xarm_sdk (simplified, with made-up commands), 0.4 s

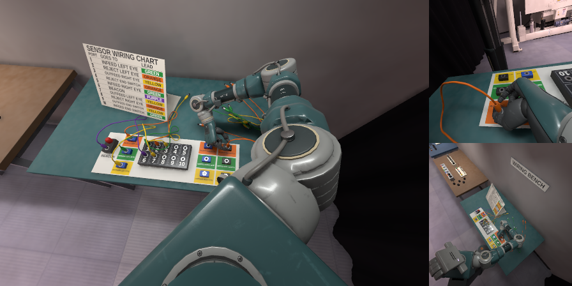R 266 -291 56, -64 -39 -66, -47 88 -6, 13, tips 13 27 124, 15 65 125, 7 44 65, -10 42 58, -22 41 52. Base. Head -44 64. Camera 98 -48 668, 31 -30 -90, -70 -72 0
arm.set_servo_cartesian([265.7, -291.0, 56.1, -174.9, -48.5, -155.6])
arm.set_gripper_position(113)
arm.move_thumb(12.8, 26.8, 124.1)
arm.move_index(14.9, 65.3, 125.4)
arm.move_middle(7.0, 43.7, 64.9)
arm.move_ring(-9.7, 41.8, 57.9)
arm.move_little(-21.7, 41.3, 51.7)
base.move(0.0, 0.0, 0.0)
head.move(-44.1, 63.9)

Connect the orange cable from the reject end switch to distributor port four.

arm.set_servo_cartesian([298.1, -280.6, 81.8, -175.8, -42.3, -154.2])
arm.set_gripper_position(108)
arm.move_thumb(14.4, 27.3, 124.4)
arm.move_index(14.6, 66.5, 125.3)
arm.move_middle(5.9, 43.7, 72.0)
arm.move_ring(-9.8, 40.9, 64.1)
arm.move_little(-21.4, 39.1, 58.5)
base.move(0.0, 0.1, 0.0)
head.move(-44.0, 63.8)
